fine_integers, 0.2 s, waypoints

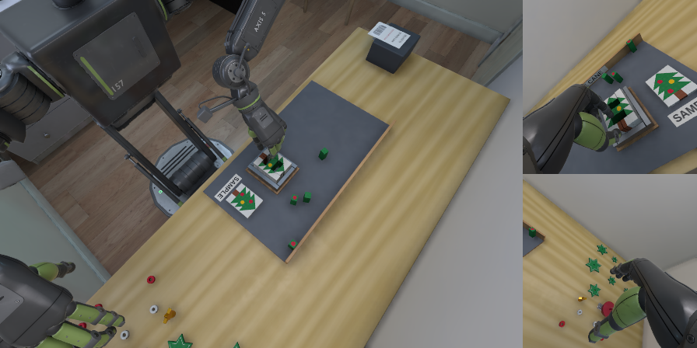R 479 -335 273, 0 0 -100, 100 0 0, 96, tips 15 -12 123, 21 106 124, 4 106 125, -13 107 122, -28 104 102. L 456 90 80, 1 1 -100, -100 6 -1, 11, tips 15 -29 124, 15 -66 126, 7 -44 71, -10 -41 64, -22 -40 57. Base. Camera 673 -151 672, -28 28 -92, 77 64 -4
47920,-33545,27347,-22204,-22182,-4,9600,1494,-1202,12307,2112,10563,12425,394,10632,12533,-1255,10667,12163,-2815,10435,10223,45559,8988,7956,-21448,22778,25,1102,1516,-2870,12427,1501,-6564,12594,664,-4381,7088,-993,-4065,6354,-2206,-4018,5743,0,0,0

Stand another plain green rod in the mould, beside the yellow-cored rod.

47953,-33495,27348,-22216,-22195,-2,9600,1492,-1200,12307,2112,10562,12425,393,10631,12533,-1256,10666,12164,-2816,10434,10224,47582,8838,9459,-19657,24414,-14,1185,1508,-2862,12428,1548,-6528,12593,664,-4381,7286,-992,-4043,6603,-2182,-4022,5704,-16,29,1
